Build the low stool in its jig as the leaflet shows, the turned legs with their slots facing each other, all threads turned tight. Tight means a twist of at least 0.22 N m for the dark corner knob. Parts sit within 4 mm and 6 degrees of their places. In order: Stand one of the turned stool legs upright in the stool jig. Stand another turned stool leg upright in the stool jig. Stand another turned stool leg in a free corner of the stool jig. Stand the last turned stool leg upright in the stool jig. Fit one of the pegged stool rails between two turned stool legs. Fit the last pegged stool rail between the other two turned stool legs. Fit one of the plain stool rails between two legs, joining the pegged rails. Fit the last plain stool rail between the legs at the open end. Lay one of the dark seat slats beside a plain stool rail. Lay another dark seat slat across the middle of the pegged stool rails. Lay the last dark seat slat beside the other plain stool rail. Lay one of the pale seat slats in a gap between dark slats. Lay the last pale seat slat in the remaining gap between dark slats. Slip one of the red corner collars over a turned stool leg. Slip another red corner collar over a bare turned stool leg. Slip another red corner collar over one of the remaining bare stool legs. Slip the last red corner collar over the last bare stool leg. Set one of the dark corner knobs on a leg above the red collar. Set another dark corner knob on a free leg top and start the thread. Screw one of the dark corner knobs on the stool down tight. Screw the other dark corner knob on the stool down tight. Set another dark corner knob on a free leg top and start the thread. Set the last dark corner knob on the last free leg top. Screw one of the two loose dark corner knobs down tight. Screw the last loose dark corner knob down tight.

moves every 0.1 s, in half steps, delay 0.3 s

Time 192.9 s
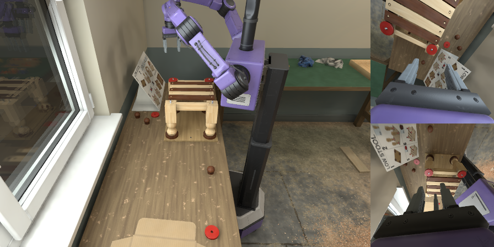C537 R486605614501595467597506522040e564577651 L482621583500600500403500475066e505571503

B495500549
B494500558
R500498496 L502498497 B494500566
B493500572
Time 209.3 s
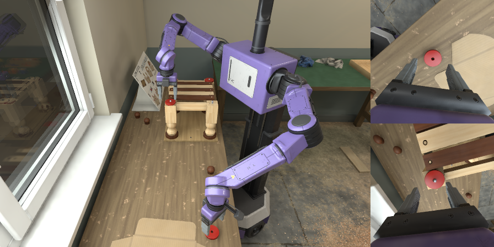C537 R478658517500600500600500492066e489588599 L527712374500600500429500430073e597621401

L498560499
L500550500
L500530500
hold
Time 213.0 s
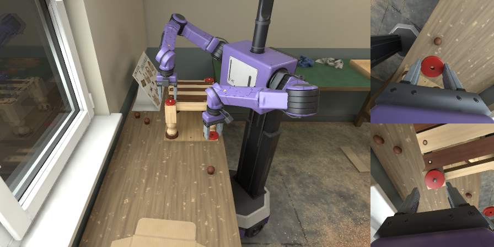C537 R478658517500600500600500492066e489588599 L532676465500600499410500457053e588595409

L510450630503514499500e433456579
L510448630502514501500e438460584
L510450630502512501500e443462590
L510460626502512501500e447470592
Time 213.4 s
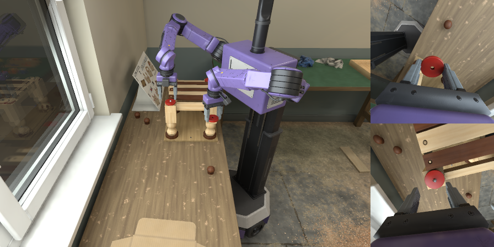C537 R478658517500600500600500492066e489588599 L533667486500600500406500465053e576585420

L511474617503512499500e451480589
L508500587
L504520551503506499500
L500524523
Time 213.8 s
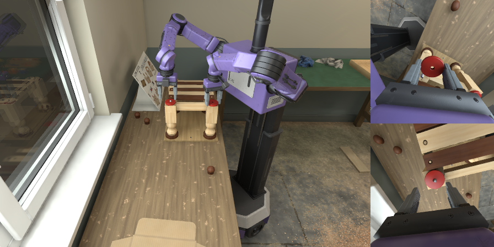C537 R478659517500600500600500492066e489588599 L535659508500600499404500472053e566578434

L500516507
L501508503
hold
hold
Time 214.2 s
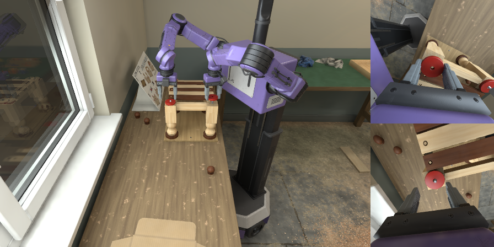C537 R478658518500600500600500492066e489588599 L536660519500600500403500476053e560578443

hold
hold
hold
hold
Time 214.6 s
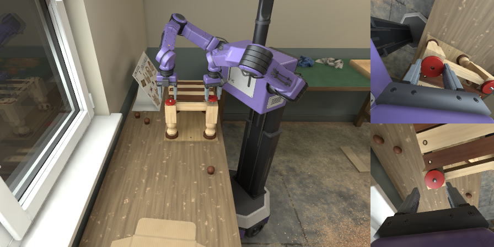C537 R478658517500600500600500492066e489588599 L536661519500600501403500476053e560578444

L501506498497500501500
L503510499496500500500
L503514499
L503514499
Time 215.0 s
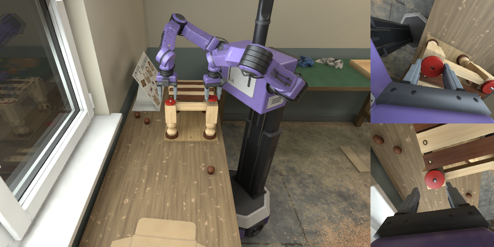C537 R478658517500600500600500492066e489588599 L536661519500600501403500476053e560578444

L501510498
hold
hold
hold
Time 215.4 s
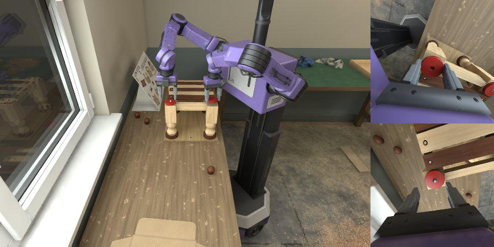C537 R478658517500600500600500492066e489588599 L536663519500600499403500476053e559578445

L500508500
L500516500
L500520500
L500518500
L500512500
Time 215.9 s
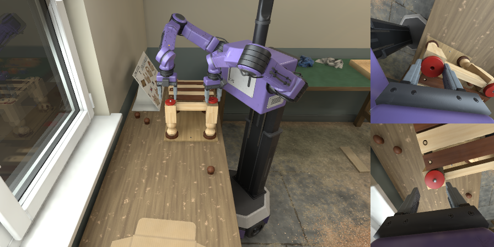C537 R478658517500600500600500492066e489588599 L536664519500600499403500476053e559579445

hold
hold
hold
L500500500500500500513
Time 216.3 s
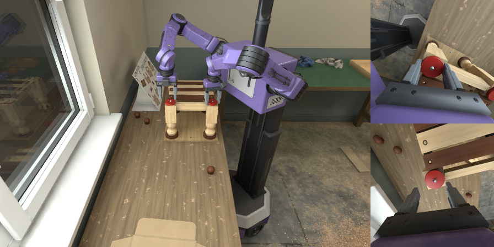C537 R478658517500600500600500492066e489588599 L536667519501600499403500476053e558580446

hold
hold
R500498500
R499498502 L500496500
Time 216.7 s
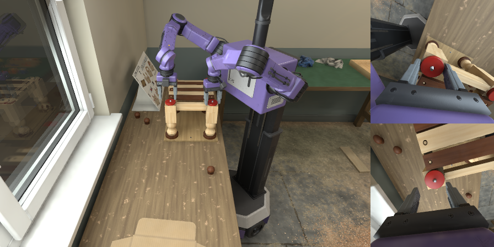C537 R478658517500600500600500492066e489588599 L536667519500600499403500476066e558580446

R491500511500492500500 L501478498e506498494
R478502524500480500500 L505458496500502500500e515490486
R462506543500462500500 L513438482500514500500e530486469
R450510556500448500500 L524430468500526500500e541484452
R442518565500438500500 L530440458500532500500e541492443
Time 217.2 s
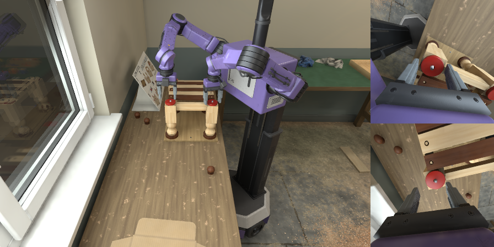C537 R477658518500600500600500494066e489588599 L536666519501600499403500476066e558580445

R438526568502434501495 L530458458500530500500e537500447
R437542565502432501500 L522478471501520498500
R437558562502432501500
R439578559500432500500 L503498495498504499500
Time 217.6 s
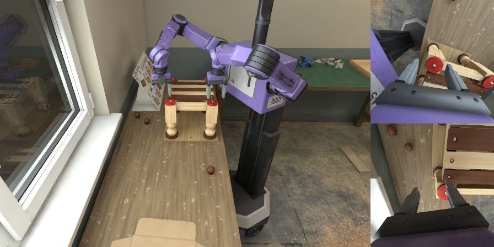C537 R469660527500600500597500524065e491590606 L540655514500600499401500489066e564577439

R440594557500434500496
R444606555499438502500
R446610551501442503500
R448612548501446503500
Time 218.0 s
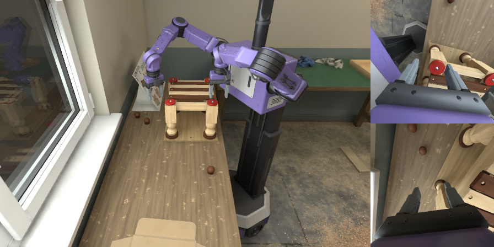C537 R458671538501600500580500560057e491595612 L542653511500600499400500496066e567578434

R449614546501448503500
R451614545500450500500
R454608542499454502500
R461588533499462502500
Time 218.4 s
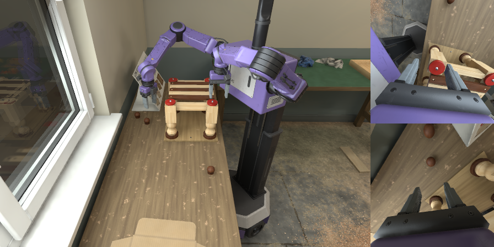C537 R449689546500600500555500583057e489602613 L542653511500600499400500496066e567578434

R472566523499472502500
R486538512
hold
hold
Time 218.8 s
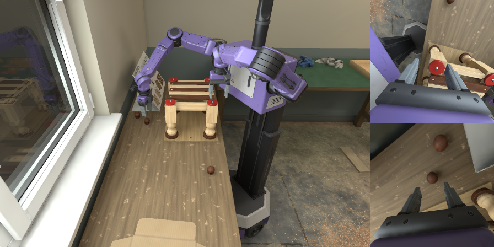C537 R441707553500600500532500595057e486609610 L542653511500600499400500496066e567578434

R500500500
hold
hold
R499516497
R499532497500498500500
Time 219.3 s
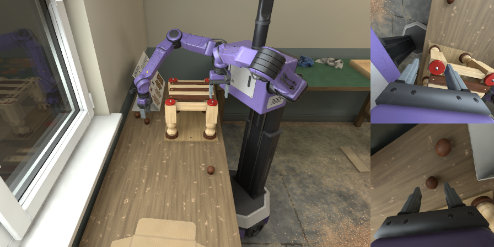C537 R440710554500600500528500596057e485611609 L542653511500600499400500496066e567578434

R499548497
R498554499
R500554500
R500548500
R502530501
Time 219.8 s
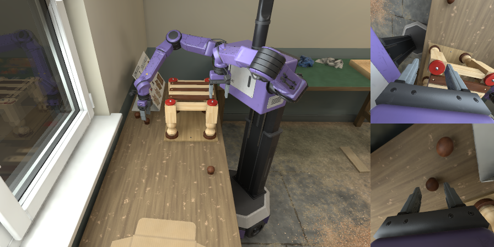C537 R440714554500600500527500596057e484613607 L542653511500600499400500496066e567578434

R501514498
hold
R500500500500500500466
R500500500
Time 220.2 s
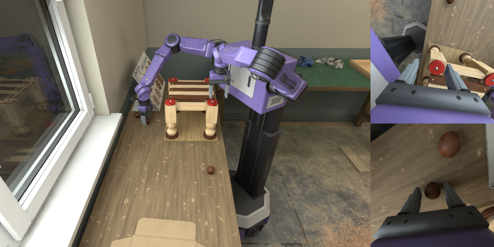C537 R440722554500600500527500596057e483617604 L542653511500600499400500496066e567578434

hold
hold
hold
hold
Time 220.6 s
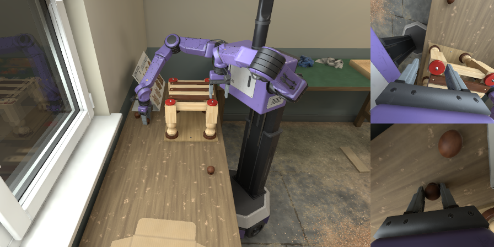C537 R440723554500600500527500596037e483617604 L542653511500600499400500496066e567578434

R500480500
R501454498500496500500
R506422494500484500500
R510402487500470500500
R517408480500452500500
R520424475501440498500
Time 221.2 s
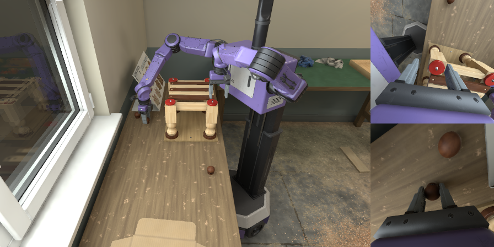C537 R439720553500600500527500596037e483616605 L542653511500600499400500496066e567578434

R522442471501432498500
R520450470501430498500
R522454471500428500500
R521454473500428500500
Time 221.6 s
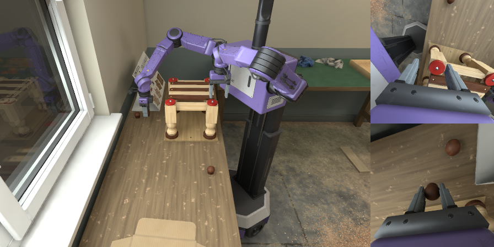C537 R442705551500600500503500600037e486609609 L542653511500600499400500496066e567578434

R524454472500428500500
R524454472500430500500
R524454472500430500500
R524454472500430500500
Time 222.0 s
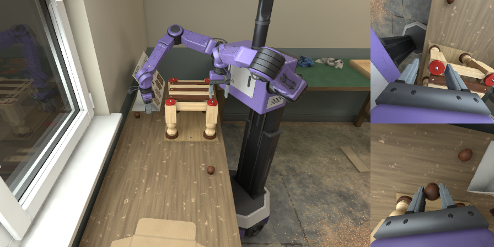C537 R445697546500600500462500593037e487604609 L542653511500600499400500496066e567578434

R524452472501428498500
R527452472501428498500
R527450472501428498500
R528452473500428500500
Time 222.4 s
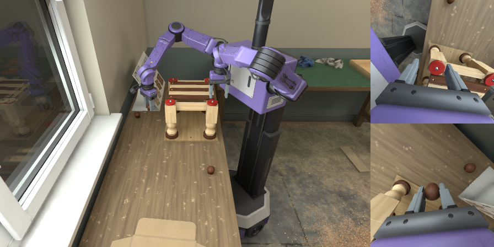C537 R449689541499600500428500570037e487600608 L542653511500600499400500496066e567578434

R528452473500430500500
R529452475500430500500
R529452475501430498500
R529452475501428498500
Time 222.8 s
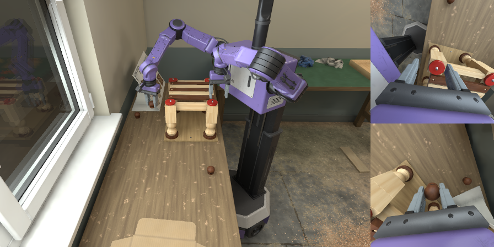C537 R454681537500600500406500534037e488596607 L542653511500600499400500496066e567578434

R529454475501428498500
R529454475500428500500
R530456478500428500500
R530458478498430499500
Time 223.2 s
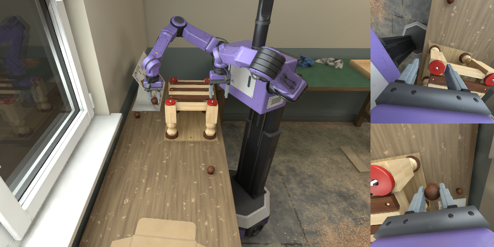C537 R459673533500600500400500493037e489592606 L542653511500600499400500496066e567578434

R530462481501430498500
R529464480500430500500
R528466482500428500500
R529470483500428500500
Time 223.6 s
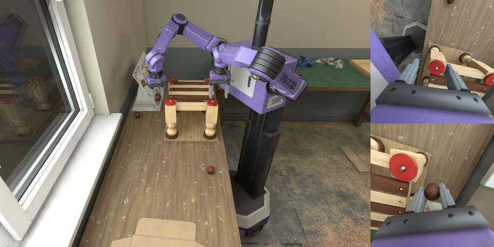C537 R464665529500600500412500452037e491589605 L542653511500600499400500496066e567578434

R528472484501428498500
R527476486501428498500
R526478488501430498500
R526480488500430500500
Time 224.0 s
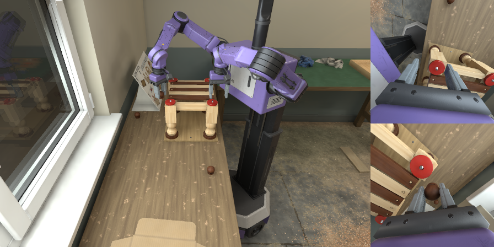C537 R469660526500600500439500421037e492586604 L542653511500600499400500496066e567578434

R526482488498430499500
R525484489500428500500
R525486489500428500500
R525486489500428500500
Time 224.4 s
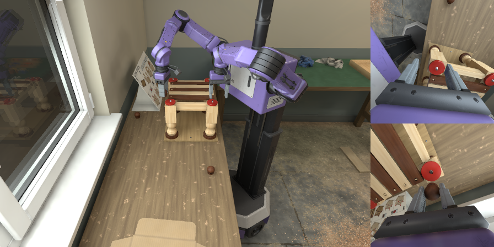C537 R473656523500600500477500403037e493584603 L542653511500600499400500496066e567578434

R525494489501432498500
R524506491501438498500
R519524493501454498500
R512536496498472499500
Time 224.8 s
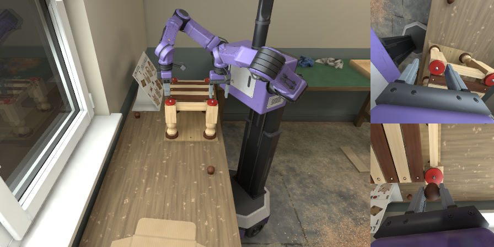C537 R477653522500600500519500402037e493583602 L542653511500600499400500496066e567578434

R505532499
R500520500
R500508500
hold
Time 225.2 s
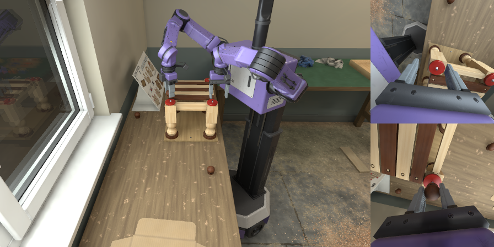C537 R481656520500600501547500412037e493583601 L542653511500600499400500496066e567578434

hold
R500500500
hold
hold
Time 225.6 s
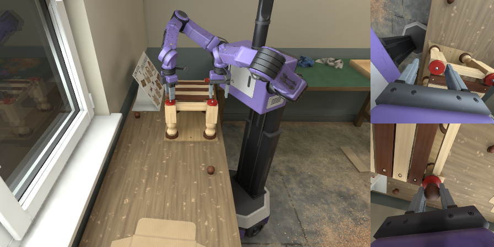C537 R481659520501600500548500412037e492584601 L542653511500600499400500496066e567578434

hold
R502506501501500503500
R502514501
R502518501
R502516501499500502500
R500510500
R500506500
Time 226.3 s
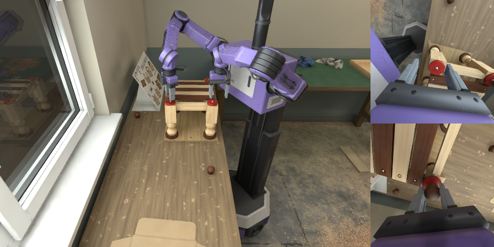C537 R481660520499600500548500412037e492584601 L542653511500600499400500496066e567578434

hold
hold
hold
R500506500500548500500
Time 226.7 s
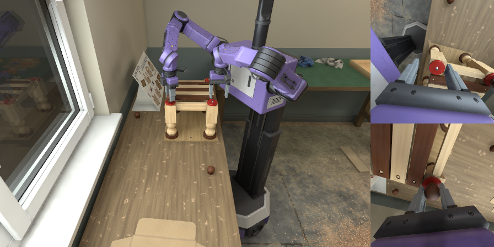C537 R481661520499600500548500412037e491585601 L542653511500600499400500496066e567578434

R500506500500598500500
R501506498500636500500
R501506498500648500500
R500506500500652500500
R498506499500654500500
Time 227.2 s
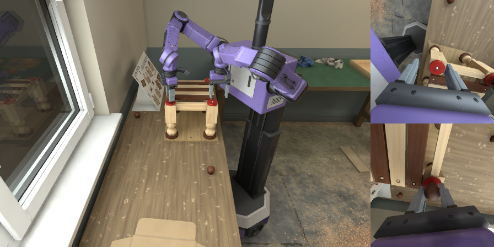C537 R481661520499600500528500404037e491585601 L542653511500600499400500496066e567578434

R498506499500654500500
R498504499500646500500
R500504500500604500500
R500504500500556500500
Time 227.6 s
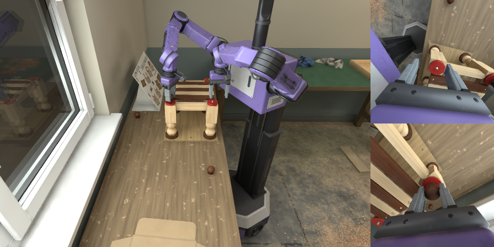C537 R481661520499600501445500417037e491585600 L542653511500600499400500496066e567578434

R500504500500522500500
hold
hold
hold
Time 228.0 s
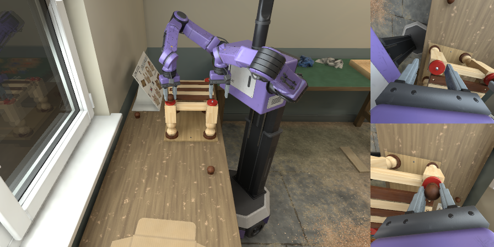C537 R481661520499600501405500468037e491585600 L542653511500600499400500496066e567578434

R500500500
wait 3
R500500500500500500515
R500502500
R500504500
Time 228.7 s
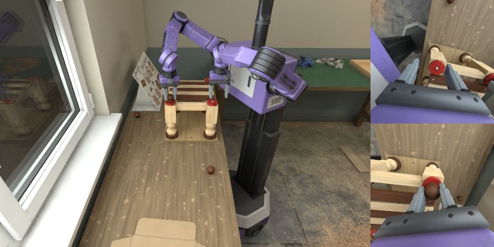C537 R481661520499600501404500471037e491585600 L542653511500600499400500496066e567578434

hold
hold
hold
R500492500
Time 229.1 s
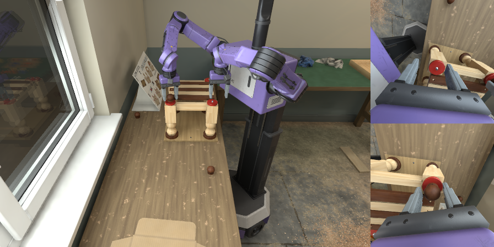C537 R481662520500600501404500471052e491585600 L542653511500600499400500496066e567578434

R500474500
R494450510500492500500
R480432533500478500500
R464430560500462500500
R450454587500448500500
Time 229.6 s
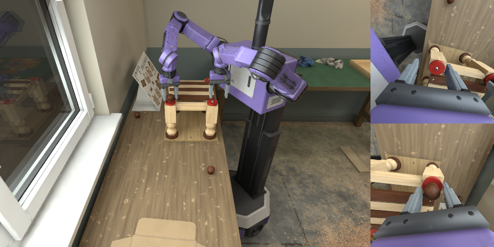C537 R481660520499600501404500471052e491585600 L542653511500600499400500496066e567578434

R442490603501438498503
R445532607501436498500
R446566601501440498503
R445588586503448499500
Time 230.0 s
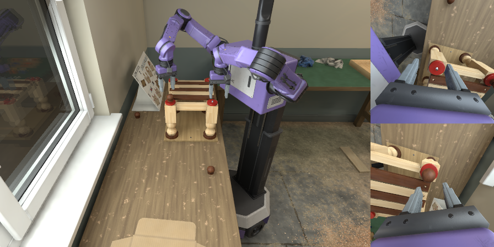C537 R476650528499600501411499454052e495584609 L542653511500600499400500496066e567578434

R438598575502456501500
R432602566502464501500
R424604559502468501500
R419602556502472501500
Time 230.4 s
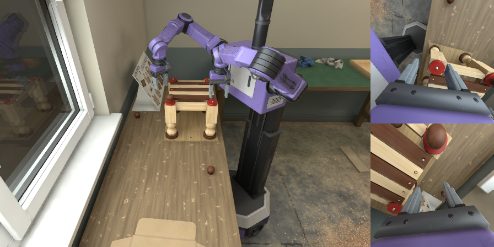C537 R466658545500600500432500426056e499592621 L542653511500600499400500496066e567578434

R415602551502474501500
R414602549502476501500 L500500500
R411600547500478500500
R411600547499478502500
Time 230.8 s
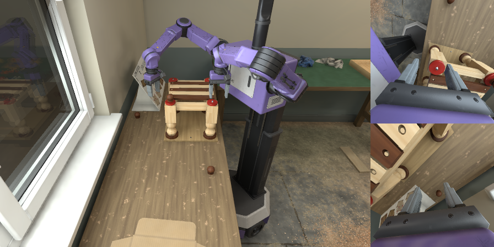C537 R453675555500600500448500414056e497599623 L542653511500600499400500496066e567578434

R409598546499480502500
R413596543501480503500
R421588538501482503500
R436572532501486503500
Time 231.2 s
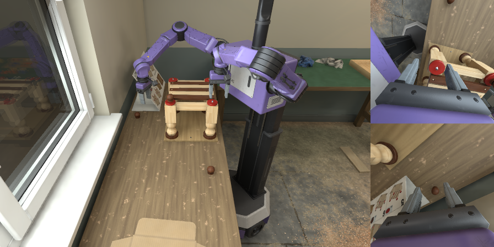C537 R439691562501600500460501408056e492603618 L542653511500600499400500496066e567578435

R453550523499490502500
R474528512499494502500
hold
hold
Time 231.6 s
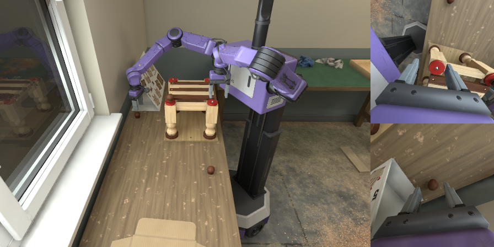C537 R425706569501600501470501405056e486610610 L542653511500600499400500496066e567578435

hold
hold
R500516500
R500534500
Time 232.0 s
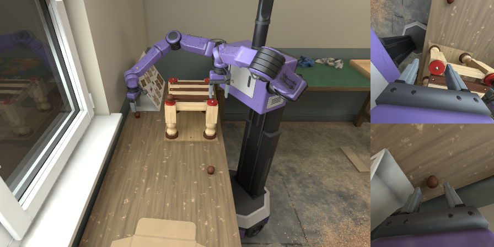C537 R422710570500600500472500404056e484613608 L542653511500600499400500496066e567578435

R503550499
R501558498
R501556498
R500548500
